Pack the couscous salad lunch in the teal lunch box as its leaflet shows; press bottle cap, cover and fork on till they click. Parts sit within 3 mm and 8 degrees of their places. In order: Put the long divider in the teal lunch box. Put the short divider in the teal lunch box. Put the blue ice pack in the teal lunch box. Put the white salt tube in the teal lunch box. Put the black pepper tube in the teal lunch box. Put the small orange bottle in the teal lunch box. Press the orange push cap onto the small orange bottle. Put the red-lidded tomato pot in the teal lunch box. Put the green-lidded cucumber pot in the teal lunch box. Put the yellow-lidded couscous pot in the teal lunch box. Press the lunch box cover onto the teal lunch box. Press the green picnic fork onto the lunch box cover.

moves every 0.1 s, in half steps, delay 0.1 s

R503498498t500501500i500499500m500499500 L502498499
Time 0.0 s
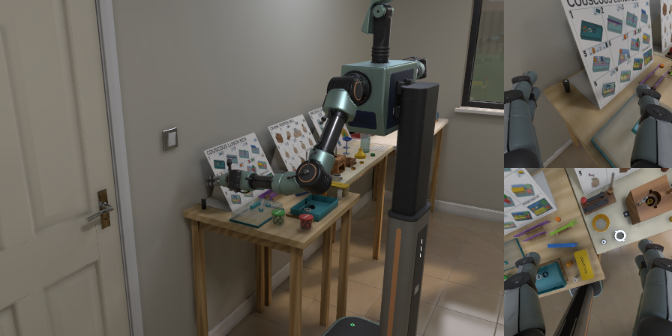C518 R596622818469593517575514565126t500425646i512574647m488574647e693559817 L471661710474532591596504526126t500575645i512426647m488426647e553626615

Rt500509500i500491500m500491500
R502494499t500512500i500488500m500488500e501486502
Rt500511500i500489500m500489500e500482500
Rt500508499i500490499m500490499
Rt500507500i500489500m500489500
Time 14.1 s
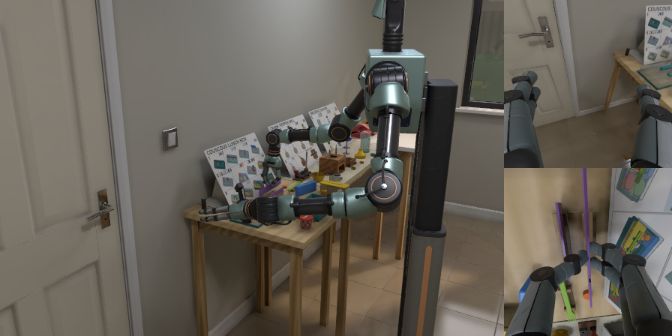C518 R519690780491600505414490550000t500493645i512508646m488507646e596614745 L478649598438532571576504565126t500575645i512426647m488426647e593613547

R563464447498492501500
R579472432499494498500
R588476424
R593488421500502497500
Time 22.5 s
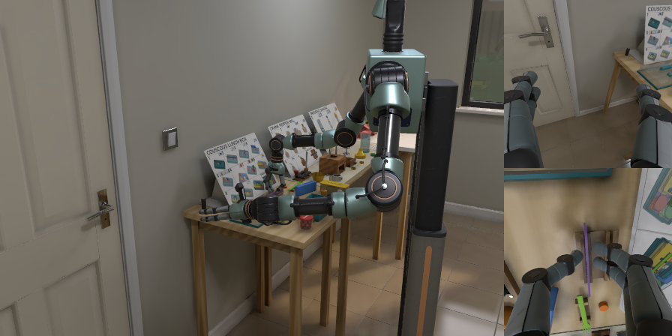C518 R523695770492600505415491551012t500485645i512514646m488514647e600618739 L479648598438532571576504565126t500575645i512426647m488426647e593613547

hold
hold
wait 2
Rt500504500i500496500m500495500
hold
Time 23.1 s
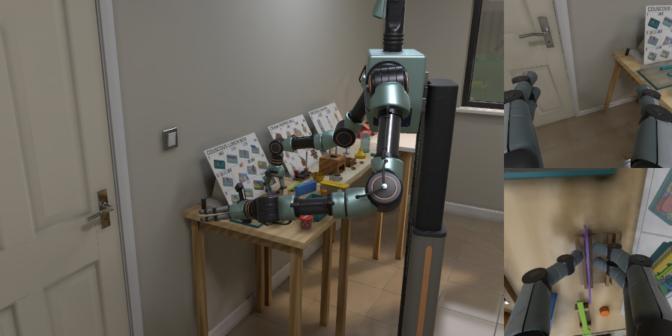C518 R523697770492600505415491551012t500485645i512514646m488514647e599618739 L479648598438532571576504565126t500575645i512426647m488426647e593613547

R503498500t500504500i500495500m500495500
Rt500504500i500495500m500495500
Rt500504500i500495500m500495500
Rt500504500i500495500m500495500
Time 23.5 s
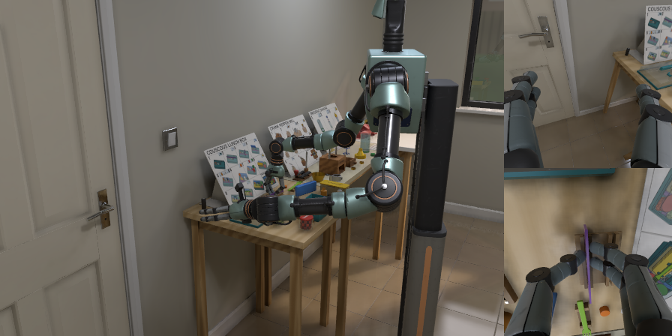C518 R523697770492600505415491551003t500489645i512509646m488509647e599618739 L479648598438532571576504565126t500575645i512426647m488426647e593613547

Rt500503499i500498499m500497499
Rt500511495i500492496m500492496
Rt500518490i500487493m500486493
Rt500519489i500485493m500485492
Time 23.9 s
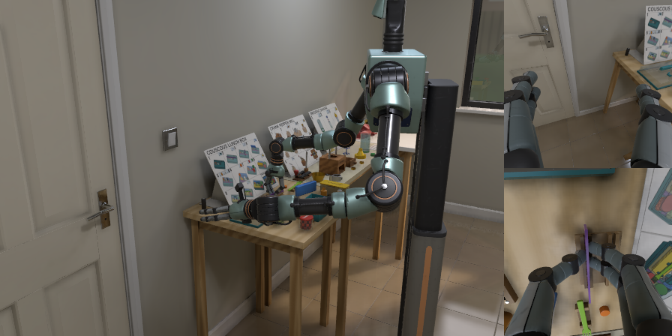C518 R523697770492600505415491551000t500491645i512507647m488507647e599618739 L479648598438532571576504565126t500575645i512426647m488426647e593613547

Rt500520489i500485493m500484492
R503486500500496500500
R504464499500490500500t500519490
R516456495498476501500
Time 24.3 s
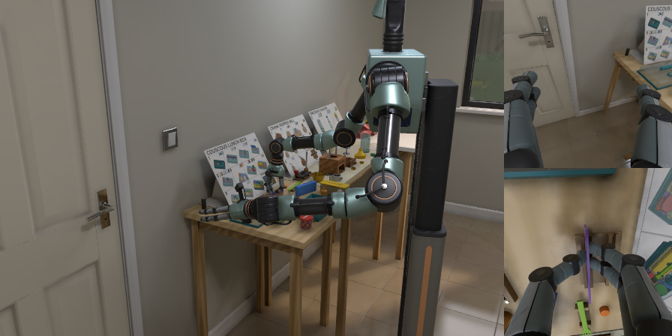C518 R523697770492600505414491551000t500492645i512507646m488506646e600618739 L479648598438532571576504565126t500575645i512426647m488426647e593613547

R538462484498456501500
R560472474500442500500
R576474464500436500500
R588476457500432500500
